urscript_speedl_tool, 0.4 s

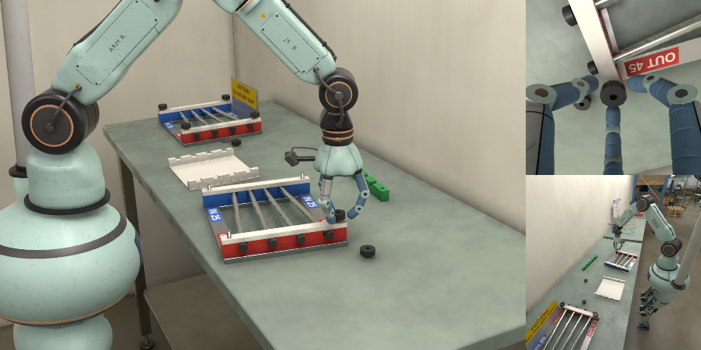R 129 551 1182, 0 100 0, 56 0 83, 37, tips 0 -27 146, 23 13 146, -23 13 147. Base. Camera 623, -1 37 93, 100 4 0

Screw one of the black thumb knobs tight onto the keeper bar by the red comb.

speedl(in_tool([0.000, 0.000, 0.000, 0.02, 0.01, -2.23]), a=5)
rq_move(189)
set_thumb([0.000, 0.000, 0.000])
set_index([0.000, 0.000, 0.000])
set_middle([0.000, 0.000, 0.000])
set_base([0.000, 0.000, 0.000])
